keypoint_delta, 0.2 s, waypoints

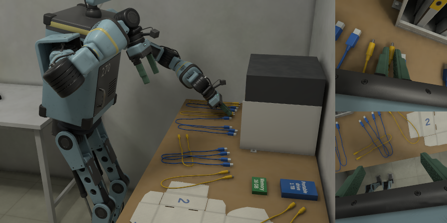R -66 417 1330, 38 92 -9, -24 0 -97, 110. L 292 757 1776, 70 71 -8, -11 0 -99, 10. Base. Camera 1632, -1 39 92, 100 2 0

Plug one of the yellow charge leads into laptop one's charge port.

R500500500 L489457505501500508500500487
